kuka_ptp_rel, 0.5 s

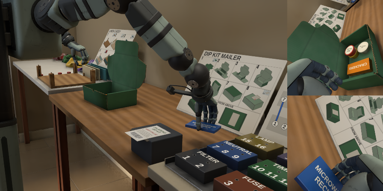R joints 144 73 -22 79 -8 -27 -88, 400 -562 873, 1 0 -100, 94 34 1, 52, tips 13 5 104, 18 70 106, 3 70 105, -11 69 102. L joints 53 97 118 134 38 -9 -104, 357 256 981, 8 -10 -99, -57 81 -13, 20, tips 13 -23 104, 17 -55 105, 3 -56 106, -11 -56 102. Torso joints 784. Base. Camera -296 -1170 1198, 58 78 -25, 80 -60 0

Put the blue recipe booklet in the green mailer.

R: PTP_REL {A1 9.82, A2 -11.60, A3 -12.76, A4 12.94, A5 -6.93, A6 3.05, A7 4.87}
R: GRIP(37.7)
L: PTP_REL {A1 -0.01, A2 -0.16, A3 0.02, A4 -0.10, A5 0.09, A6 0.06, A7 0.00}
L: GRIP(19.7)
